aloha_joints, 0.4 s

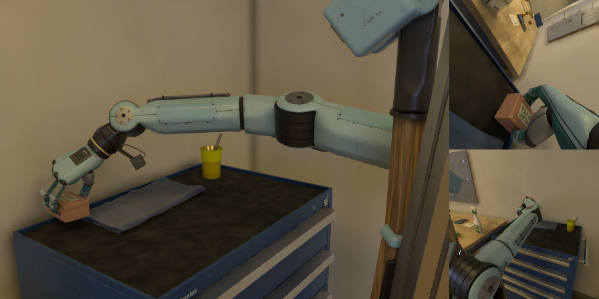R joints -38 81 76 43 -51 43 -71, 616 741 68, 34 35 -87, -64 76 6, 55, tips 15 10 125, 24 80 126, 6 80 125, -10 42 57, -22 41 52. Torso joints 697. Camera -412 508 449, 96 -12 -26, -13 -99 -1
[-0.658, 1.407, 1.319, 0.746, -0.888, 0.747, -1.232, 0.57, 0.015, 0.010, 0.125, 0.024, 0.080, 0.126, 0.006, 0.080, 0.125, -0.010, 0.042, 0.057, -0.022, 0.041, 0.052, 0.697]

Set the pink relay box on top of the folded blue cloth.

[-0.431, 1.382, 1.376, 0.944, -0.836, 0.789, -1.351, 0.42, 0.016, 0.033, 0.121, 0.023, 0.068, 0.124, 0.006, 0.069, 0.123, -0.010, 0.043, 0.056, -0.022, 0.042, 0.051, 0.698]
